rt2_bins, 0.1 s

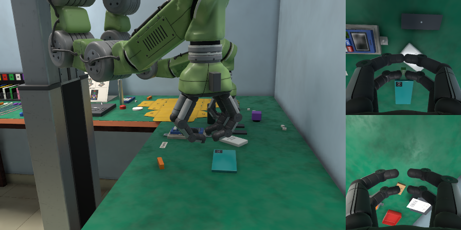R 449 -429 200, 0 0 -100, 90 44 0, 14, tips 18 -15 130, 18 15 130, -18 14 130, -18 -14 130. L 478 107 81, 0 0 -100, 100 0 0, 0, tips 18 8 130, 18 -6 130, -18 -10 131, -18 11 131. Base. Camera 488 -953 398, -18 95 -27, 98 18 -3

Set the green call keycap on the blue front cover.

0 128 128 128 128 128 128 227 128 128 128 128 128 128 128 128 128 128 128 128 128 128 128 128 128 128 255 128 128 128 128 128 128 128 128 128 128 128 128 108 137 128
